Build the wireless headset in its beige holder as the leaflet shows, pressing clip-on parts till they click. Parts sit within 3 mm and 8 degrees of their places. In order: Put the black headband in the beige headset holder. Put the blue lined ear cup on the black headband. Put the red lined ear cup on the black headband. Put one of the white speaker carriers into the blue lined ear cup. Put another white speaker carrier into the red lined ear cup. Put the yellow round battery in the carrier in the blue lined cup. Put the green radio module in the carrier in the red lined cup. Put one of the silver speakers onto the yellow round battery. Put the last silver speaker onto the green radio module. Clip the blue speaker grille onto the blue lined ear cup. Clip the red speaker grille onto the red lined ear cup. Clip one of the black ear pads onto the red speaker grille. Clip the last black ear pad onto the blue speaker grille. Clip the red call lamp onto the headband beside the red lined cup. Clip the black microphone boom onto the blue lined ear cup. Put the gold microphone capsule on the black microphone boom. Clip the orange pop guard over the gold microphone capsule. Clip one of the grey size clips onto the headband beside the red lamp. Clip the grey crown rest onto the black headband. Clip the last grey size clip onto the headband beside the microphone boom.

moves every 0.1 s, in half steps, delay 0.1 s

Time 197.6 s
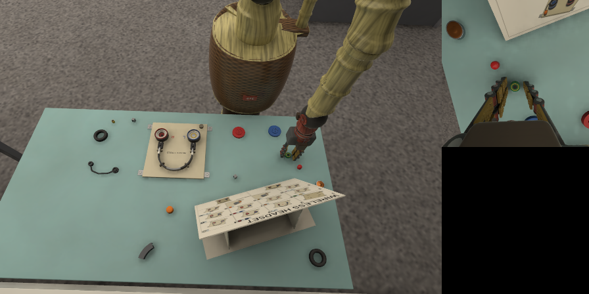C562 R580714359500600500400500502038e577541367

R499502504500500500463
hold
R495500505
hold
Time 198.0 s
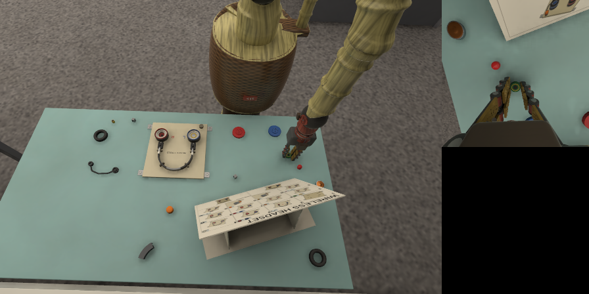C562 R581715359500600500400500502023e577541367

hold
R497496505
R496476503
R496452503
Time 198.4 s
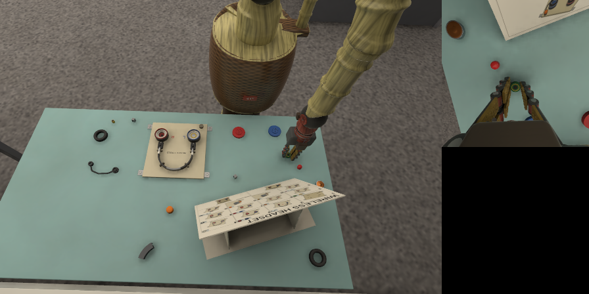C562 R580714359500600500400500502023e577541367

R492432503
R483428505
R451440509
R419458513
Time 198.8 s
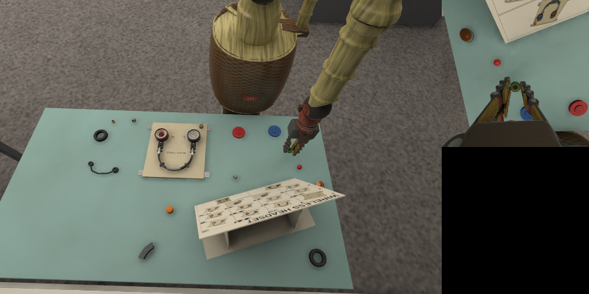C562 R578702360500600500400500502023e573530373

R393478518
R385488517
R381494518
R381496518
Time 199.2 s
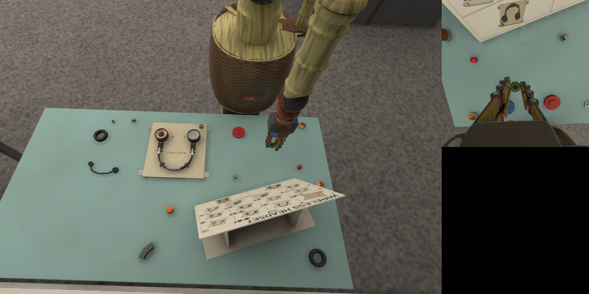C562 R557698363500600500400500502023e557524372

R381496518
R381494518
R381494516
R379496516
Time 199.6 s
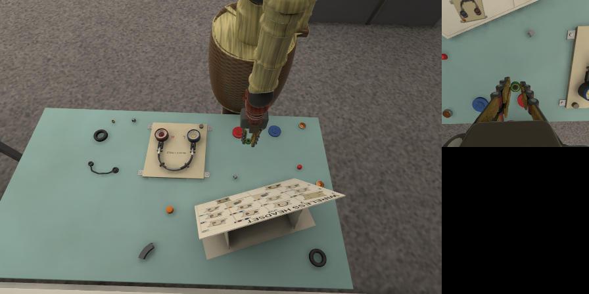C562 R533698367501600500400501502023e535524372

R379496514
R381494516
R381494514
R379492514
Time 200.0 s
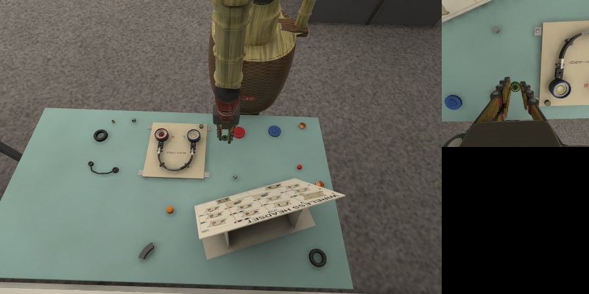C562 R510698370501600500400501502023e514524376

R379492514
R381492514
R381492514
R381492514
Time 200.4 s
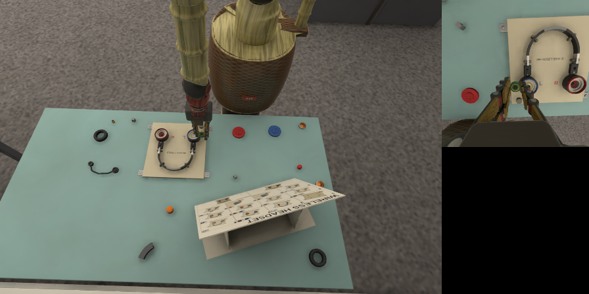C562 R486698374500600501400500502023e494525384

R381494516
R381496518
R384500521
R388502519
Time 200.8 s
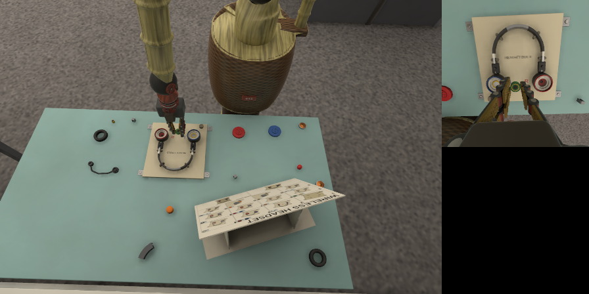C562 R462698377501600500400501502023e479526393

R410512517
R433518510
R467518506
R488508502
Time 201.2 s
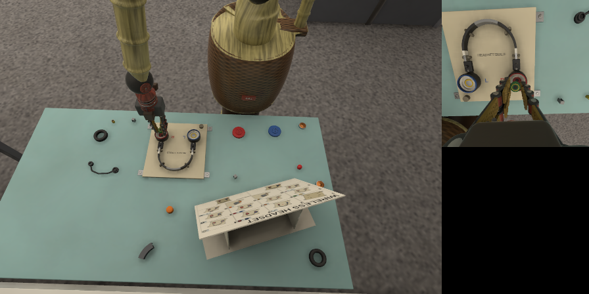C562 R445701379501600500400501502023e469531399

hold
hold
hold
R500498502
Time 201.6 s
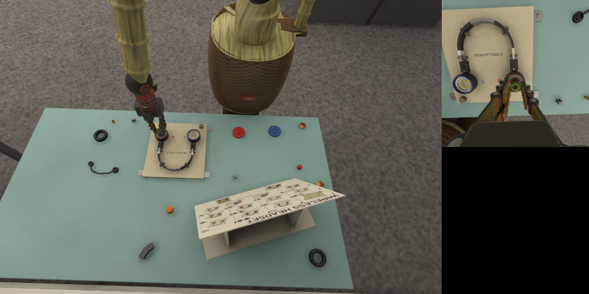C562 R444702379500600500400500502023e468532399

R500500502
R504504499
R506510497
R504510499
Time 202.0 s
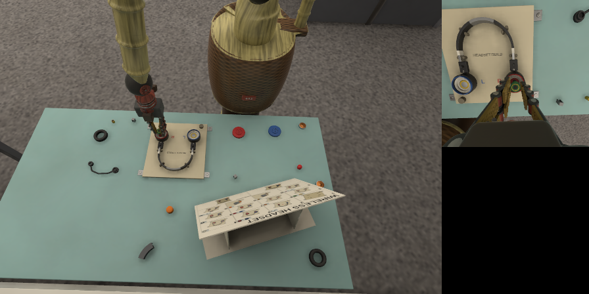C562 R444703379501600500400501502023e468533399

R502506502
R500500502
hold
hold
hold
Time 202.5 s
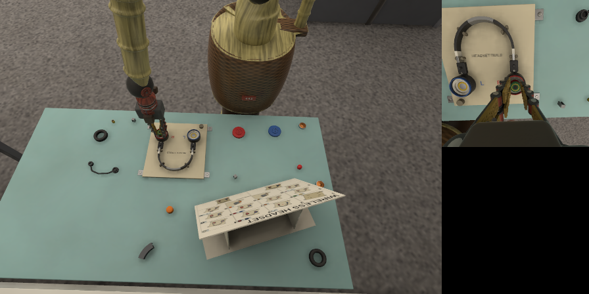C562 R444704379500600500400500502023e467534398

hold
hold
R505496503
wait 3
R502496502500500500510
hold
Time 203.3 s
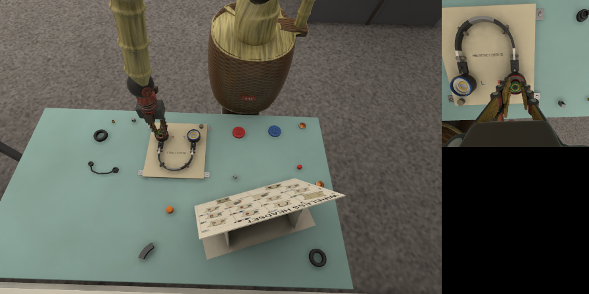C562 R445704379500600500400500502023e467534398

hold
hold
hold
hold
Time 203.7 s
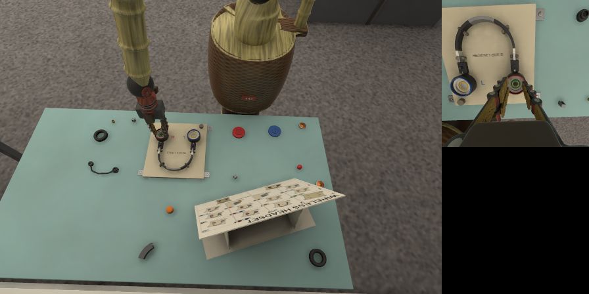C562 R445704379501600500400501502033e467534398

hold
hold
R522480496500500500514
R545466492
R578466484
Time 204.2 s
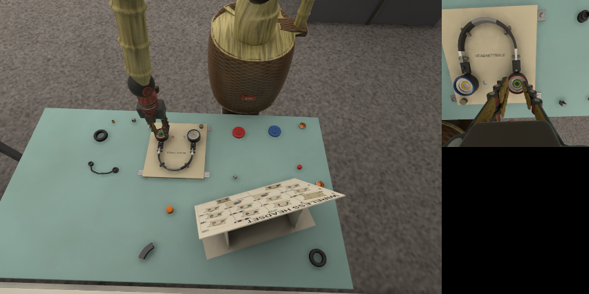C562 R447702378501600500400501502033e468533398

R602480479
R615490475
R615496475
R618498476
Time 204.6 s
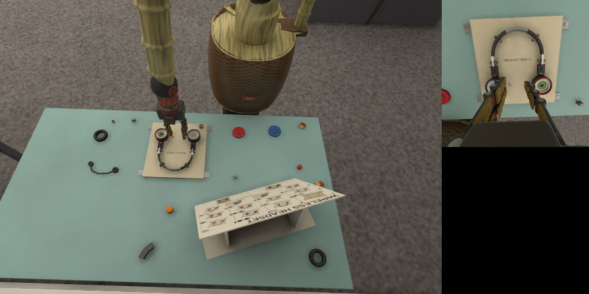C562 R464699374500600500400500502043e480527392

R616498477
R618498476
R618498476
R615496473
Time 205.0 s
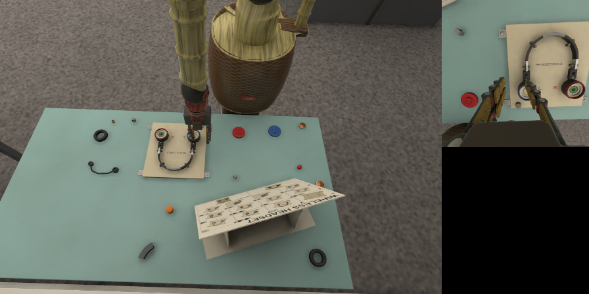C562 R491699369500600500400500502047e495526383

R617496474
R617496472
R617496474
R615496473
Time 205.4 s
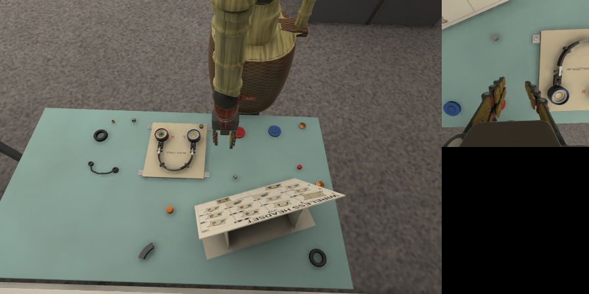C562 R514699364500600501400500502047e514525374

R615494471e604500489
R616492469e605502497
R616492467
R614494469
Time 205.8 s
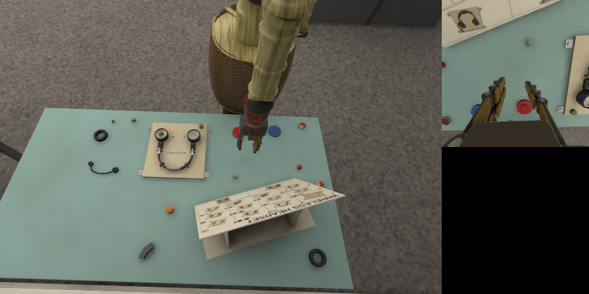C562 R538699359500600501400500502047e535526371

R615496473
R615496473
R615496473
R615496473
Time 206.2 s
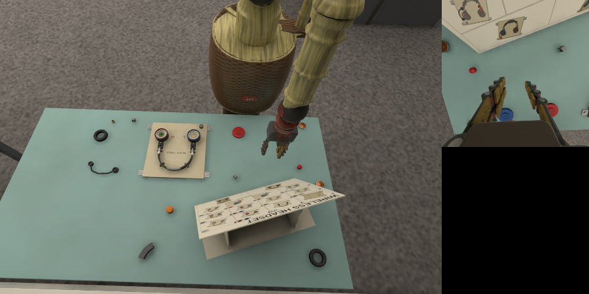C562 R561699354499600501400499502047e555526372

R615496475
R615496473500500498500
R615496471
R614496465
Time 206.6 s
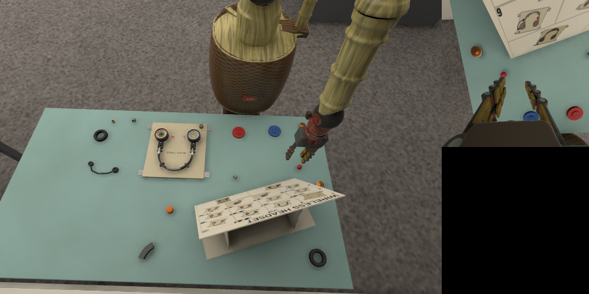C562 R585699348499600501400499502047e572528375

R611496459
R598496447
R582498436
R558508428
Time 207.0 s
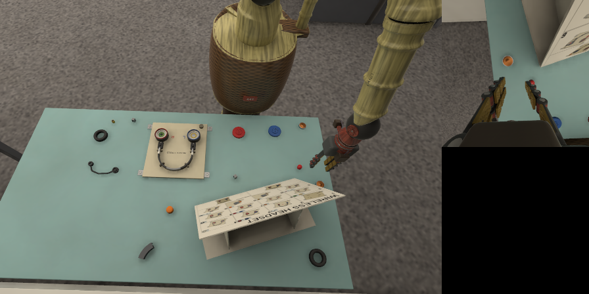C562 R606699339499600501400499502047e584533377

R534520429
R515536448
R505546473
R501532494
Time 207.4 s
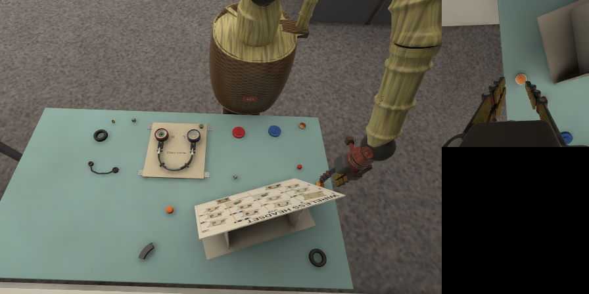C562 R614705326499600502400499502047e588542371

hold
hold
hold
hold
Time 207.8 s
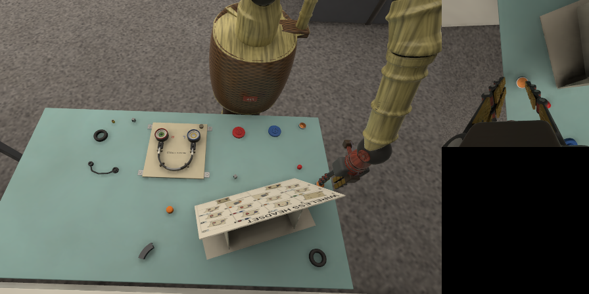C562 R614708326500600501400500502047e588546370

hold
R496498501
R494498501
hold
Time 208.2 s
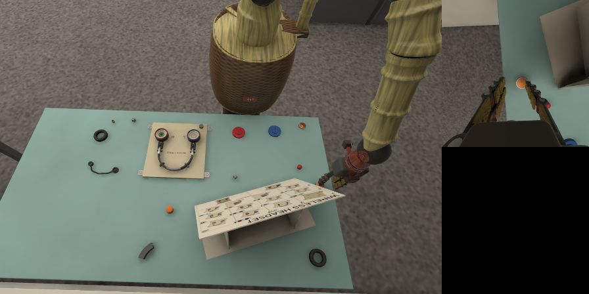C562 R613708326500600501400500502047e588546370

hold
hold
R498496502500538500500
R498496502500578500500
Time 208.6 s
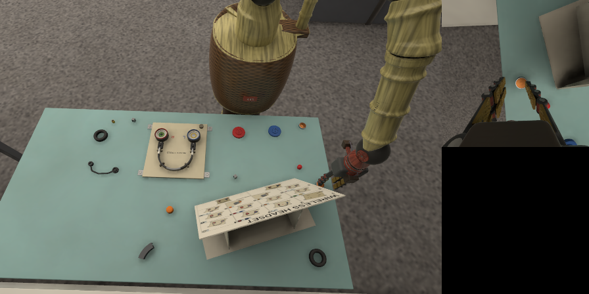C562 R613708326500600501400500504047e588546369

R498496502500598500500
R496498503500592500500
R483510505500560500500
R470522505
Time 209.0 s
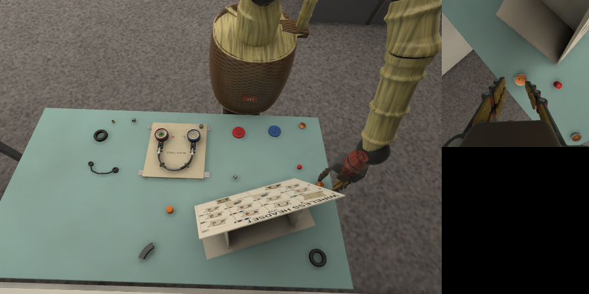C562 R613709326500600501422499563047e588546369

R473532507
R484530503
R494518503
R498504502498500500500
